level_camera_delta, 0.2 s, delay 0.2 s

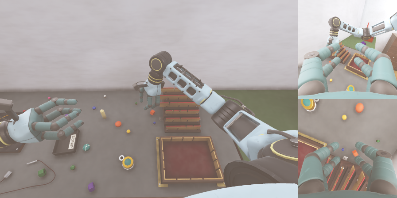R -8 513 409, -23 97 -11, -42 1 91, 32, tips 19 -24 131, 19 24 131, -19 24 131, -19 -24 131. L -203 313 214, 90 7 43, 44 -12 -89, 32, tips 19 24 131, 19 -24 131, -19 -24 131, -19 24 131. Base. Head -23 50. Camera 688, 0 76 65, 100 0 0

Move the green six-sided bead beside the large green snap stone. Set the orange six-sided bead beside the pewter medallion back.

R499500499500500500499t500501500i500500501m500499501r500501501 L499500499500500500501t500500500i500499500m500499500r500501500 B502486500
